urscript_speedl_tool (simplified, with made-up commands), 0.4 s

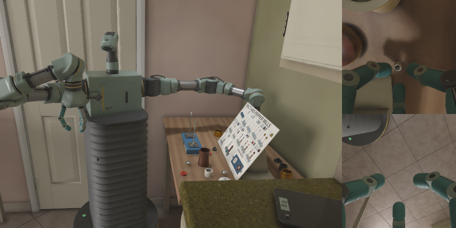R -355 371 880, 0 100 1, -18 1 -98, 43, tips 0 -30 146, 26 15 146, -26 15 147. L 494 566 1307, 0 100 0, 87 0 50, 24, tips 0 20 146, 17 -10 146, -18 -10 146. Base. Camera 605, 1 33 95, 100 -4 0

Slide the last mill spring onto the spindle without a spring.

right: speedl(in_tool([0.000, 0.000, 0.000, 0.00, 0.00, 0.00]), a=5)
right: rq_move(177)
right: set_thumb([0.000, 0.000, 0.000])
right: set_index([0.000, 0.000, 0.000])
right: set_middle([0.000, 0.000, 0.000])
left: speedl(in_tool([0.002, 0.008, 0.022, 0.00, 0.00, 0.00]), a=5)
left: rq_move(212)
left: set_thumb([0.000, 0.000, 0.000])
left: set_index([0.000, 0.000, 0.000])
left: set_middle([0.000, 0.000, 0.000])
set_base([0.000, 0.000, 0.000])
